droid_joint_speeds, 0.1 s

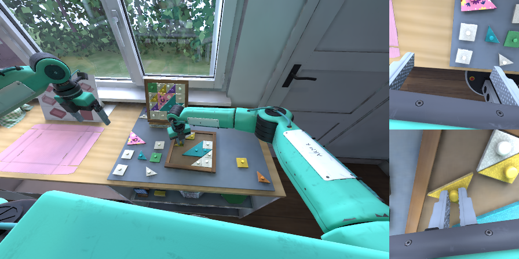R joints 79 -5 -101 73 -98 78 49, 545 159 802, 0 0 -100, 51 -86 0, 13. L joints 56 85 -44 117 93 -102 31, 441 480 1029, 0 0 -100, 0 -100 0, 110. Torso joints 614. Base. Head 9 49. Camera 131 15 1403, 65 10 -75, 15 -99 0

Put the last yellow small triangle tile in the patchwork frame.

[0.01, 0.02, 0.00, 0.03, 0.00, 0.01, 0.01, 0.74, 0.00, 0.00, 0.00, 0.01, 0.00, 0.00, 0.01, 0.00, 0.000, 0.000, 0.000, 0.00, 0.00, 0.00]
